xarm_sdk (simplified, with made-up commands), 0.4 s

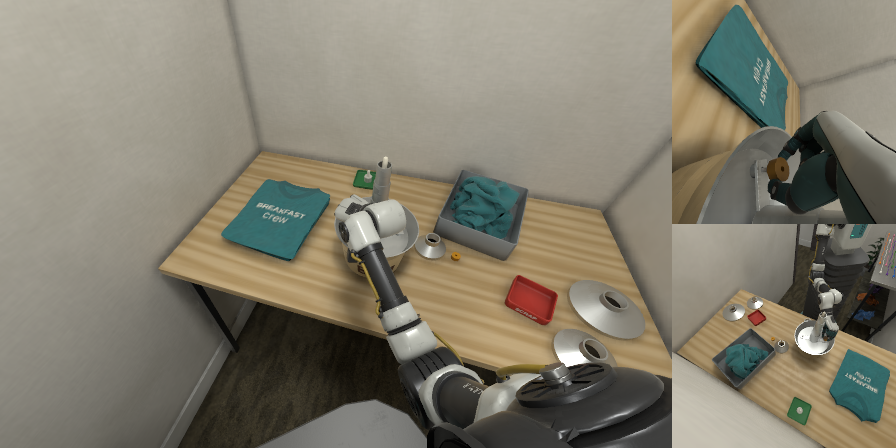R 577 -300 156, 35 -35 -87, 85 51 14, 12, tips 14 28 124, 16 65 125, 7 45 63, -10 43 56, -22 42 51. Base. Head -23 46. Camera 66 -35 750, 64 -27 -72, -39 -92 0
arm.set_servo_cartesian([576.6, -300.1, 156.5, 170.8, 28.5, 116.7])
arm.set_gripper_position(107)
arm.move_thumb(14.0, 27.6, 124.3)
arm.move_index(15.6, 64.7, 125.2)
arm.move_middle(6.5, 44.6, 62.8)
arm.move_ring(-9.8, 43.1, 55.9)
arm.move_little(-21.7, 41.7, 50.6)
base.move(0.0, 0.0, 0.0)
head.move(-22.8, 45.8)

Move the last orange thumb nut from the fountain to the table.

arm.set_servo_cartesian([578.8, -297.4, 172.2, 170.3, 27.1, 105.8])
arm.set_gripper_position(0)
arm.move_thumb(15.5, 40.0, 120.2)
arm.move_index(17.1, 52.2, 121.2)
arm.move_middle(6.5, 44.1, 63.5)
arm.move_ring(-10.0, 42.6, 55.8)
arm.move_little(-21.2, 41.3, 50.9)
base.move(0.0, -0.1, 0.0)
